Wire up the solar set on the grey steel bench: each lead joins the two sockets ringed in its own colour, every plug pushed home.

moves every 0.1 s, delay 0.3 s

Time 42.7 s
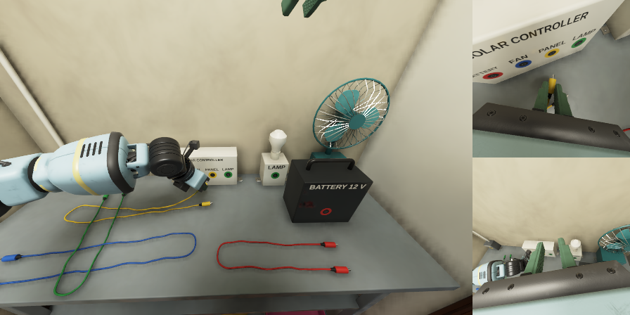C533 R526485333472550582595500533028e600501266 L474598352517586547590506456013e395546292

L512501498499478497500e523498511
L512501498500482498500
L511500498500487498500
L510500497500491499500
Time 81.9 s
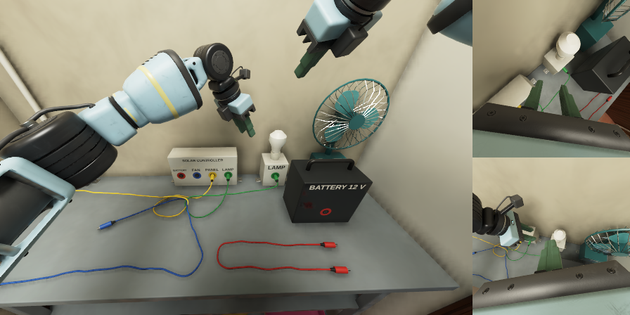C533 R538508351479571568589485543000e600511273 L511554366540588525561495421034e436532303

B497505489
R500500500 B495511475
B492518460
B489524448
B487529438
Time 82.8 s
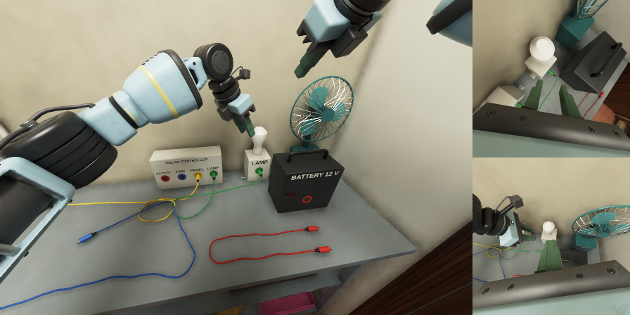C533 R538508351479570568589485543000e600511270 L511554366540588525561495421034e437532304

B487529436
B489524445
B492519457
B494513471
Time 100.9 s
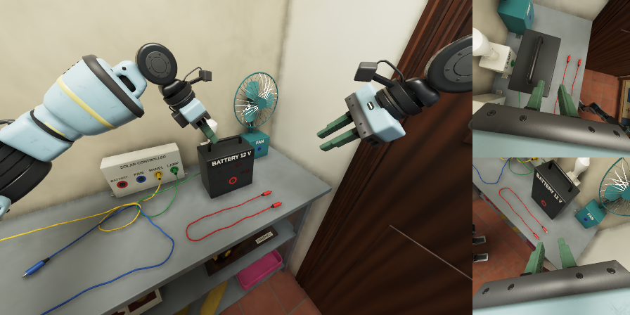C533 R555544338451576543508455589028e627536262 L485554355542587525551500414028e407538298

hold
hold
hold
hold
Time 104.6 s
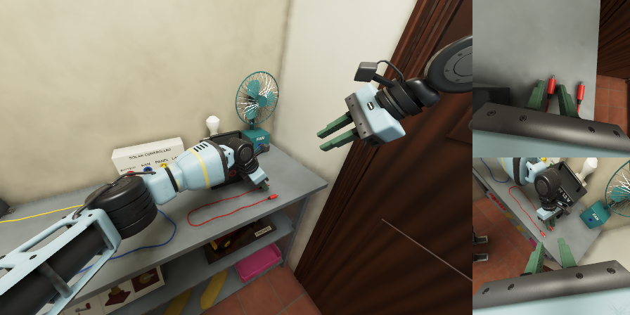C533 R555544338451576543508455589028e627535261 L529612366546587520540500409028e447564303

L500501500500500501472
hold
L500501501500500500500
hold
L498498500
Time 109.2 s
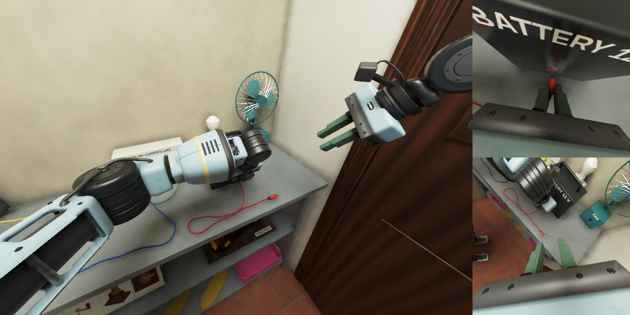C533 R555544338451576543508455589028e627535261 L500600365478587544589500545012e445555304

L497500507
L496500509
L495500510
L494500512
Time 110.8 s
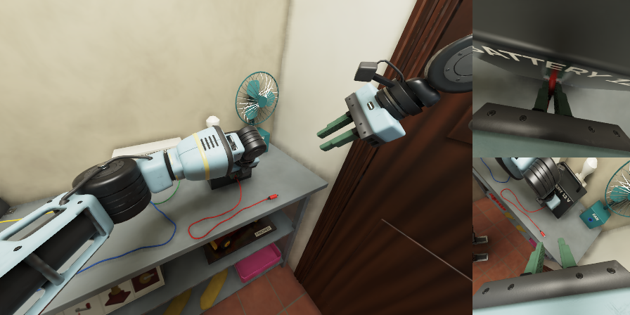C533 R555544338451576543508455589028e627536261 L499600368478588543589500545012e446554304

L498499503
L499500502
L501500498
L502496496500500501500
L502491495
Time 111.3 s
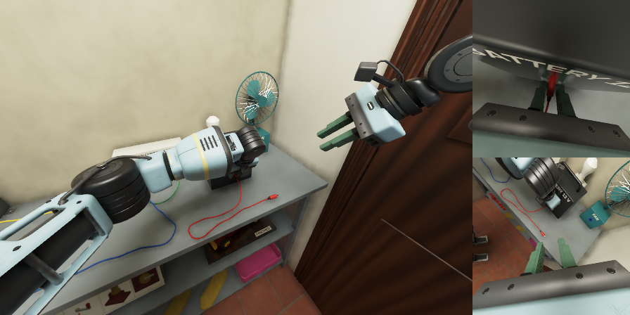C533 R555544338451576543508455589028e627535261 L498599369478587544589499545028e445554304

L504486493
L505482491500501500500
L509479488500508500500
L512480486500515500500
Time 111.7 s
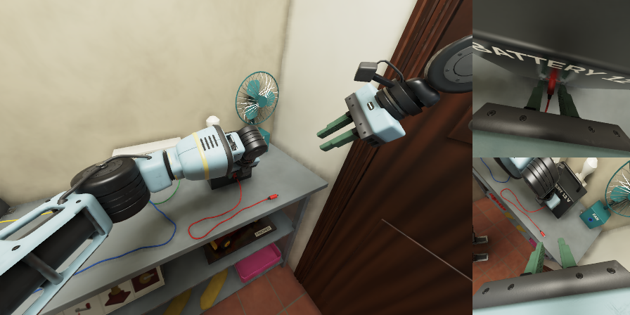C533 R555544338451576543508455589028e627536261 L499597367477587544589500545028e445552304

L514487488500520500500
L513496492500523500500e487497501
L513501495500525500500
L513503496500525500500
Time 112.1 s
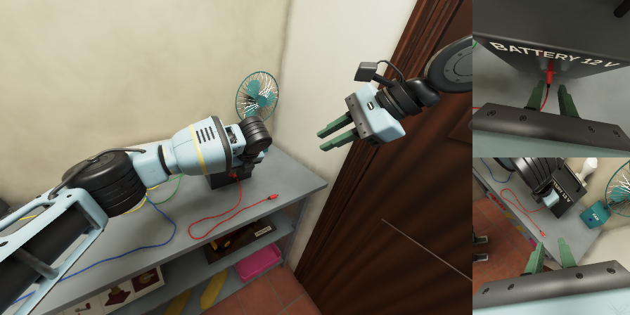C533 R555544338451576543508455589028e627536261 L504589362485587548595500531028e442549304

L514504495500525500500
L513505495500525500500
L513506495500525500500
L513506495501525500500e489504499
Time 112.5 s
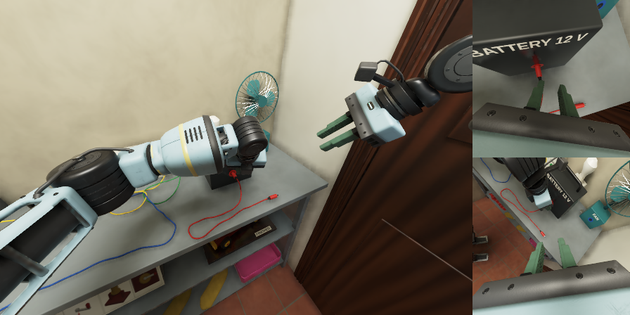C533 R555544338451576543508455589028e627535261 L510589360502587550600500495028e437550304

L514507494501525500500e491503499
L514508494500525500500
L514509493500525500500
L514509493500525499500
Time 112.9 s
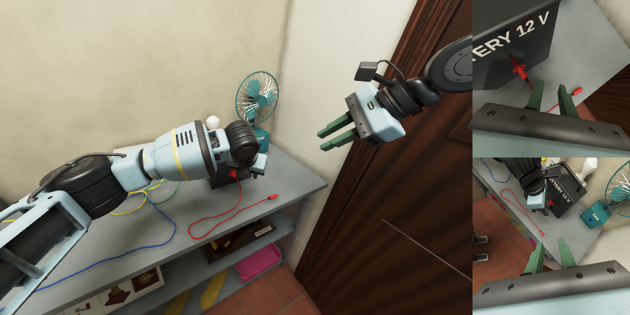C533 R555544338451576543508455589028e627535261 L515591358521586546591500459028e432552304

L515509493500525499500
L516511492500525500500
L516511492500522500500
L515511492500518500500
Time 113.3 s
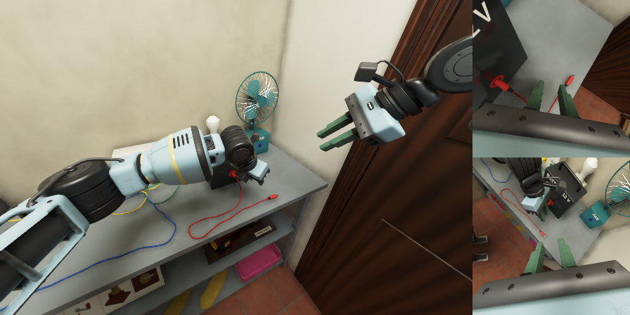C533 R555544338451576543508455589028e627536261 L521595355537586535570500428028e432557304

L512509494500513500500
L510508495500509500500e507502500
L506505497
hold
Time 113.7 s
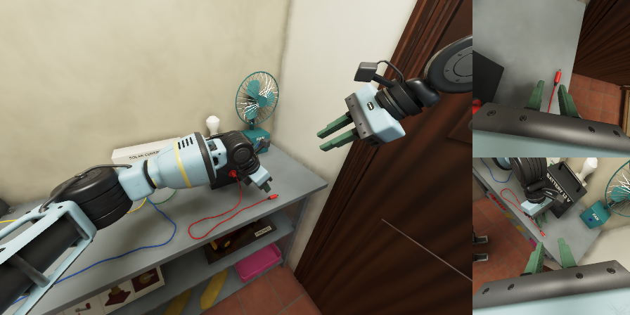C533 R555544338451576543508455589028e627536261 L528600352546586523545500411028e435560304

L500500500
hold
hold
L503506501
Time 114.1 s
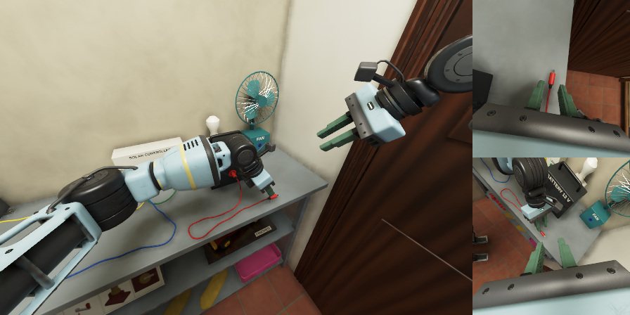C533 R555544338451576543508455589028e627535261 L530601351547586520540500408028e437560304

L507511502
L509516503500500501500
L510517503
L508516503
L505514502
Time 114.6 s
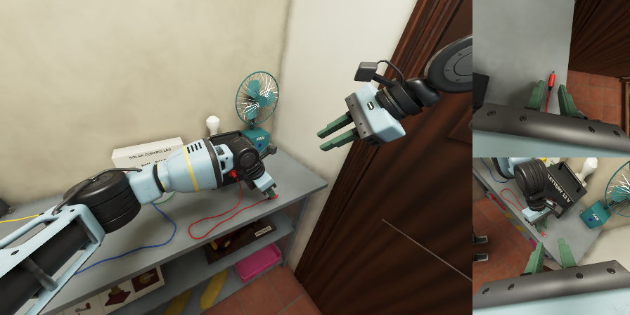C533 R555544338451576543508455589028e627535261 L532606351546586520540500409028e439562303

L503510502
L502506501
hold
L501503500
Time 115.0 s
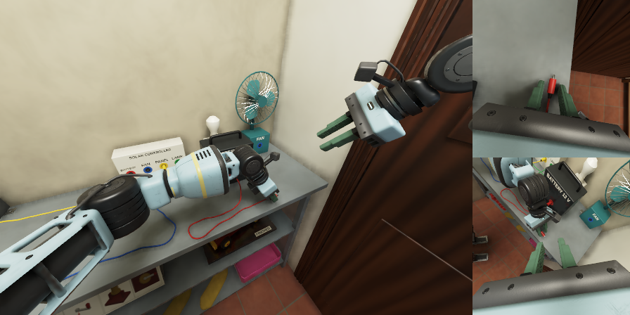C533 R555544338451576543508455589028e627535261 L535611352546586520540500408028e443564303

hold
hold
L501503500500500500472
hold
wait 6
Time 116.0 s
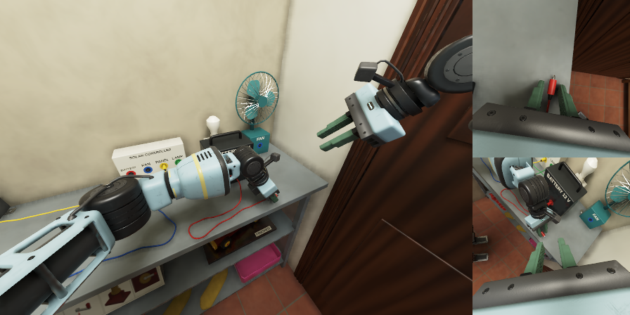C533 R555544338451576543508455589028e627536261 L535612352546586520540500408021e443565303

L498500501
L495495499
L491486497500499501500
L487477495
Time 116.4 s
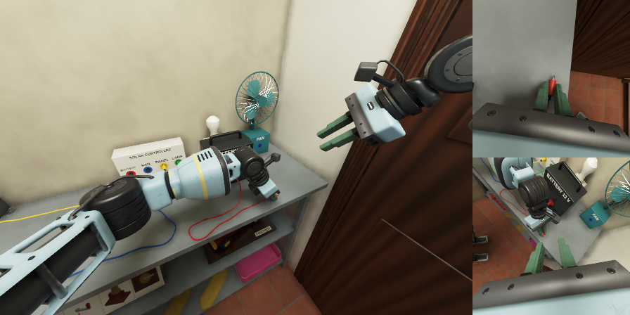C533 R555544338451576543508455589028e627536261 L535612352547586520540500408012e443565303

L479469494500495500500e476482503
L468463493500487500500
L458460493500481500500
L452463494499479500500
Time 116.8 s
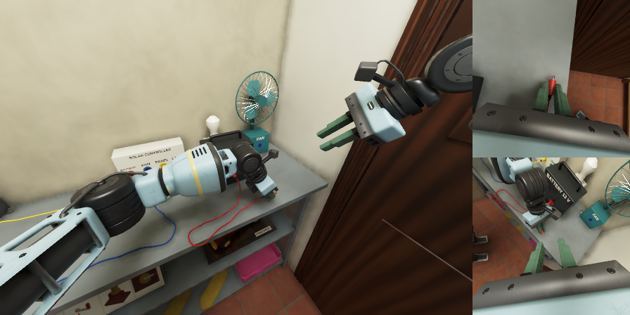C533 R555544338451576543508455589028e627535261 L531605351545586521542500409012e436560304

L448470496499477500500
L445476498499476500500e460484491
L442481499500476500500
L440486500500476501500
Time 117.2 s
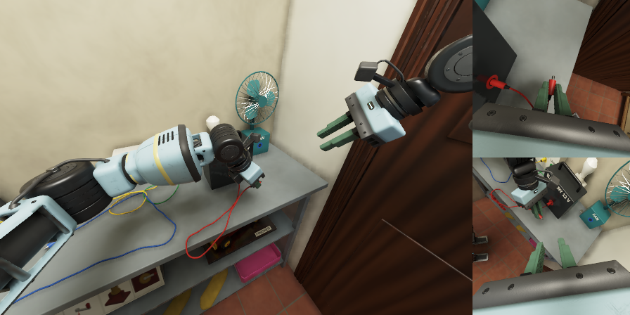C533 R555544338451576543508455589028e627535261 L513588348538586533565500424012e419553302

L439492501499477501500
L438496502499477500500
L437500503500476500500e464498480
L437504504500476500500e467498479
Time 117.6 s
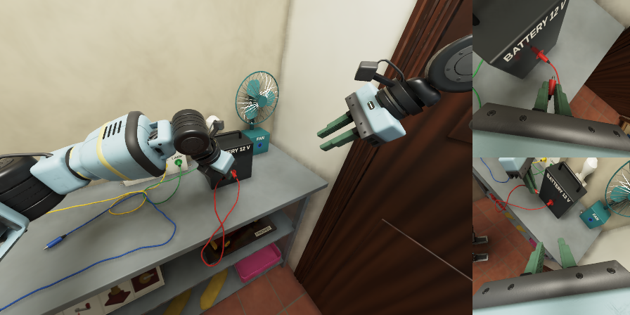C533 R555544337451576543508455589028e627535261 L488581347524586544587500452012e402549296

L438508505499477500500e469500478
L438511506499477500500
L440515506500477500500
L441517507500477500500
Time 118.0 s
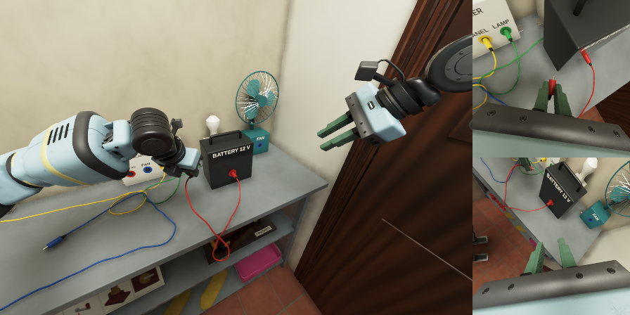C533 R555544337451576543508455589028e627535261 L461581348508586550599500485012e387548286

L442519508500477500500
L443522510500478500500e484503483
L448523510500481500500
L456521509500485500500
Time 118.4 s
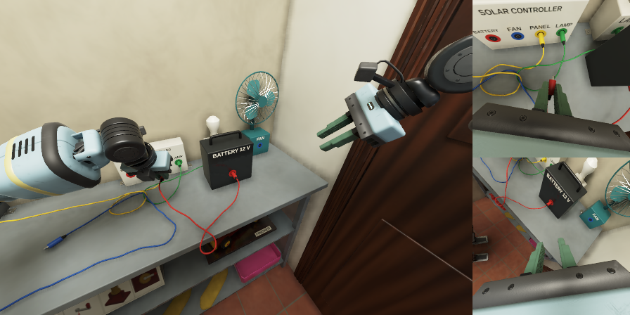C533 R555544338451576543508455589028e627536261 L435588350491587549598500519012e378552278

L466518507500490500500
L477513505500494500500
L487508503
hold
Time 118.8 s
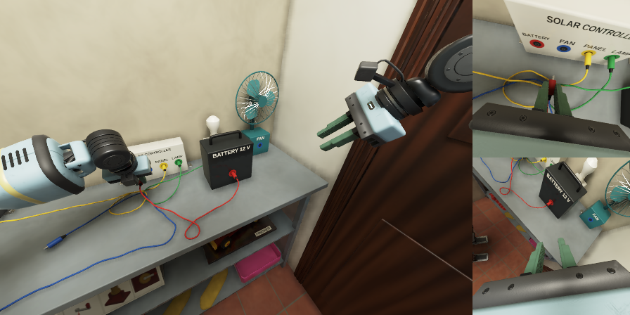C533 R555544337451576543508455589028e627535261 L414597354479587545590500543012e373553272

hold
hold
hold
hold
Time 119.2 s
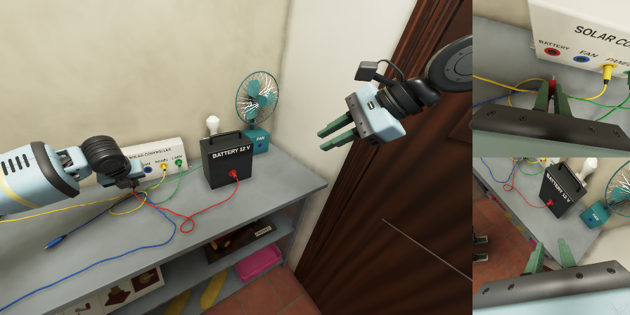C533 R555544337451576543508455589028e627535261 L409600355477587544589500546012e373554271

L500500500
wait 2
L495499504
L489498508
L487498511
L488498511500500501500
L490498512
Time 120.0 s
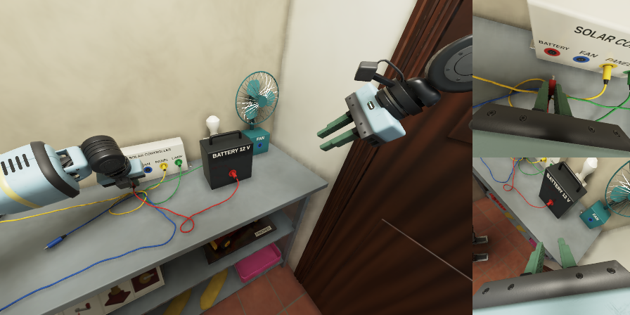C533 R555544337451576543508455589028e627535261 L408600356477587544589500546012e373554271

L491499512
L494500509
L497500506
L497499505
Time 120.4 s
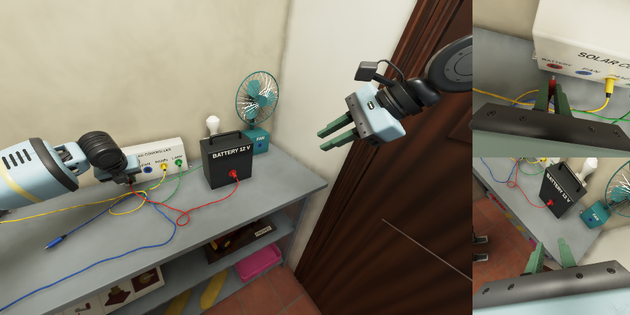C533 R555544337451576543508455589028e627535261 L403599360477587544589501546012e373554272

L497499506
L497500506
L496500507
L495500509
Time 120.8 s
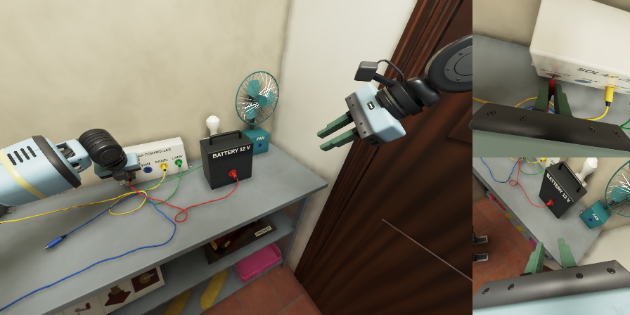C533 R555544337451576543508455589028e627535261 L401599364477587544589501546012e375554274

L494500511
L494500512
L494500512
hold
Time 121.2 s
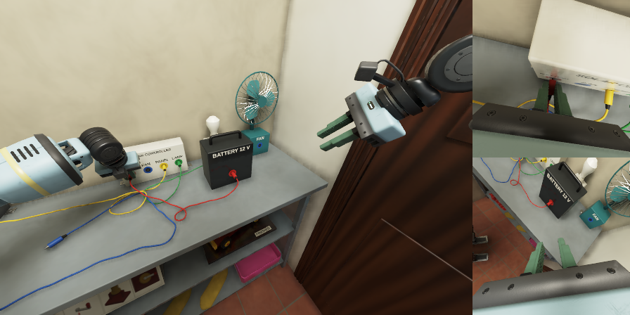C533 R555544338451576543508455589028e626535262 L400599365477587543589501546012e375554275

hold
L494500510
L495500509
L496500507
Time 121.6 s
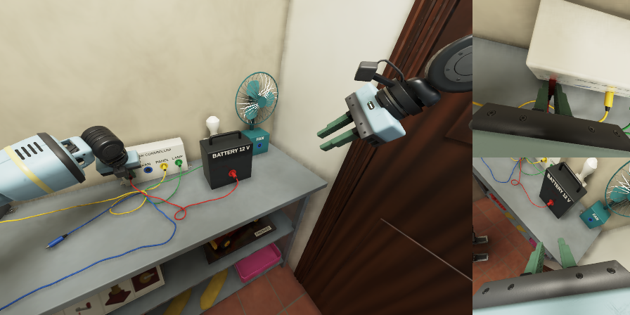C533 R555544338451576543508455589028e626536262 L400599366477588541589501546012e376554276

L497500506
hold
hold
R491508501498498500500 L498500504502500500516
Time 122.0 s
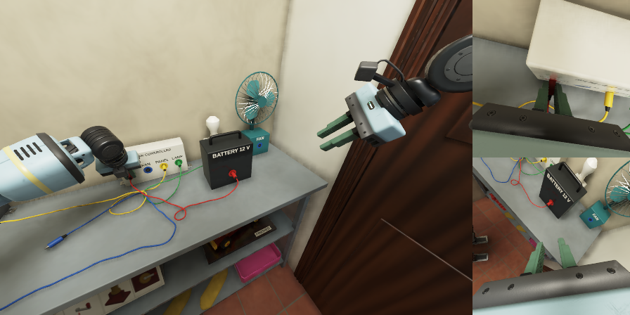C533 R555544338451576543508455589028e626536262 L400599366477588542589501546012e376554275

R481517501496496500500 L498500503
R471526501494494499500 L500501500
R465530500492492498500 L502500496
R460535499490489498500e474508526 L502496495e498495498
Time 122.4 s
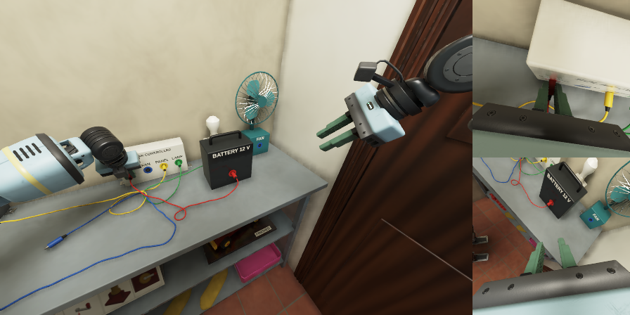C533 R552546337450576540507457590028e625537264 L400599366477587543589500546023e375554275

R458537500489488498500e469509527 L502492495
R461534500490489498500e468509525 L503486494
R467529500491491498500 L506480491
R477520500494493499500 L513469487502502501500
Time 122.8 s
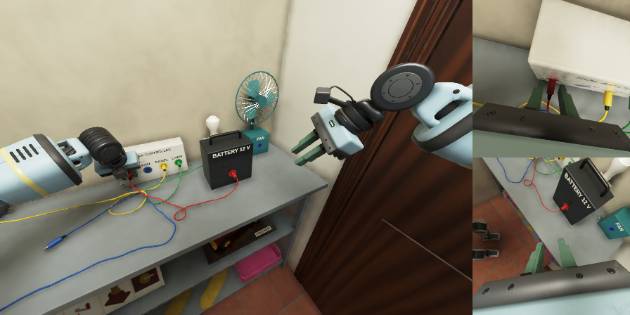C533 R537560337448582523493469595028e614540274 L400598365477587544589500546028e375553274

R485514499496495499500 L521460485503504502500
R493506499 L530452486504507502500
R498502500 L536451488505510503500
L538451489506512503500
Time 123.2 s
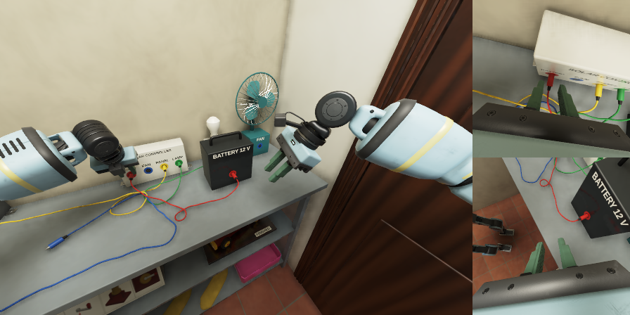C533 R524572338448585507480480596028e604544281 L404588360477586546590500545028e374550272

L540452489507512503500
L541453490507513502500e511482511
R500500500 L542454490507514502500e511481511
L542454490508514502500e514481511
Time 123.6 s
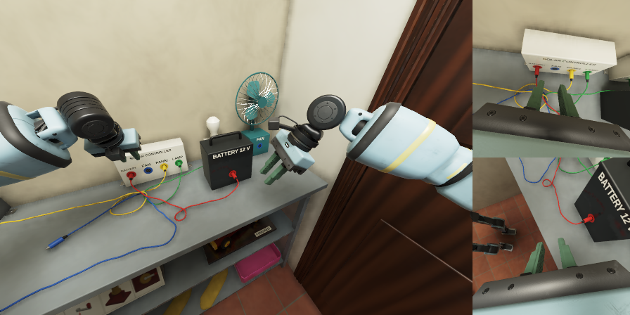C533 R523573338448585506479481596028e603545281 L420567356481581556595501531028e376545276

L544453490508515501500
L544454490508515500500
L545455490508515499500
L545455490509516499500
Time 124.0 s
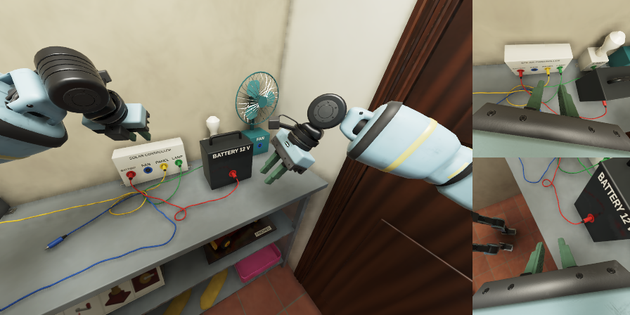C533 R523572337448585506479481596028e603544281 L438547352492573568599501511028e382536281

L546455489508516499500e520481510
L546455489508516498500e522479509
L547455489507515498500e523480509
L547456489507515497500e526480509
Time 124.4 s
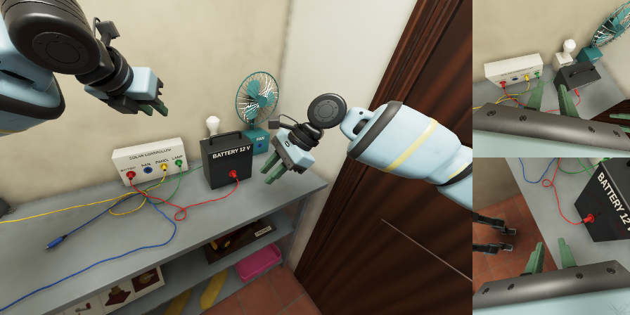C533 R523572337448585506479481596028e603545281 L457527347509564576599501488028e390528286

L547457488506515497500e527478507
L547457488506514497500
L546457488505513497500
L542463490504510498500
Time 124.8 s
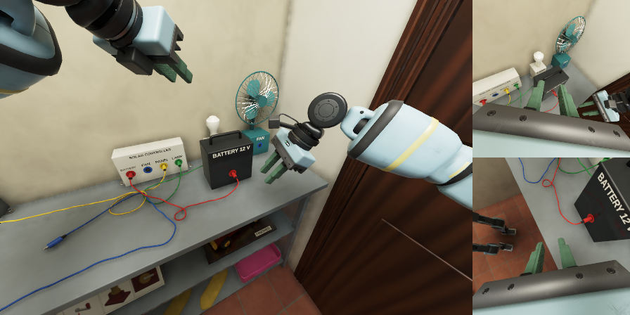C533 R523572337448585506479481596028e603544281 L478508343528556578594500466028e401519289

L535469492503507498500
L525478494502504499500
L516485496501502499500
L508493499
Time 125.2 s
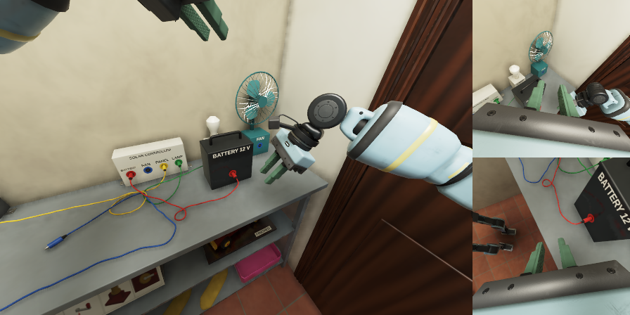C533 R523572337448585506479481596028e603544281 L497491339543550575587500450028e415510291

L502498500
hold
hold
hold
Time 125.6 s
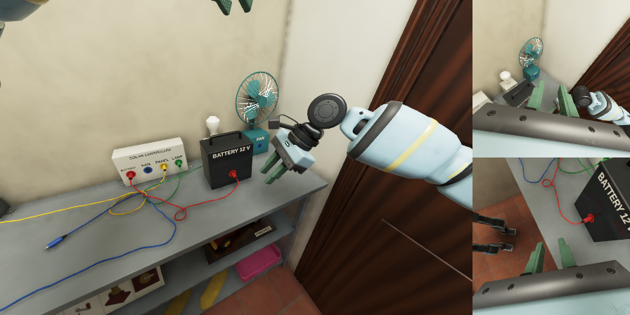C533 R523572337448585506479481596028e603544281 L503485338546548575585499448028e419508291

hold
hold
R501500501
hold
R500500500
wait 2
